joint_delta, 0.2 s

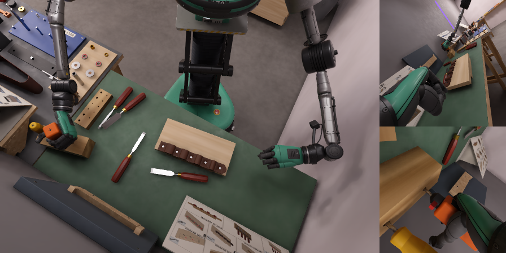R joints 32 79 -59 85 -88 -15 75, 568 -528 967, 81 -56 -15, 52 82 -23, 22, tips 18 -7 122, 18 32 98, 5 28 86, -8 25 83, -19 28 89. L joints 45 33 -29 50 110 -86 -94, 533 209 928, 4 -50 -86, -6 86 -50, 0, tips 21 -44 81, 18 -48 124, 6 -44 74, -10 -40 66, -22 -39 60. Torso joints 342. Base. Camera 718 -75 1732, -33 2 -94, -6 100 4

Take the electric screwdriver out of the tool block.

R497485492482470486516483t498508502i497493491m500497489r501496489l504496494 L503498498497498501501500t500500500i499500500r500500500l500500500 B500500500
